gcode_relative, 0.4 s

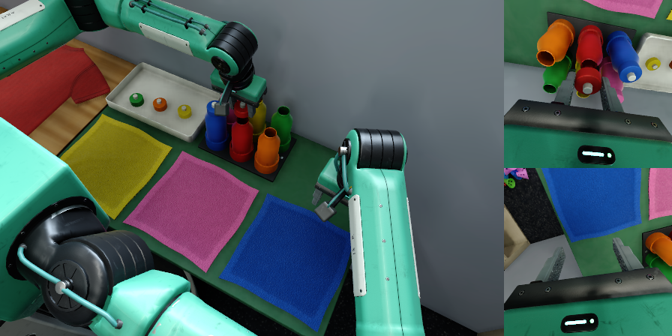R 419 -475 211, 1 2 -100, 0 100 2, 77. L 533 -170 202, 20 2 -98, -10 99 0, 40. Base. Camera 76 -476 841, 44 26 -86, 56 -83 4

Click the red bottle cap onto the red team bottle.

T2 G91 G1 X-0.1 Y-0.4 Z-26.0 A-0.2 B-0.3 C-0.2 S0.0
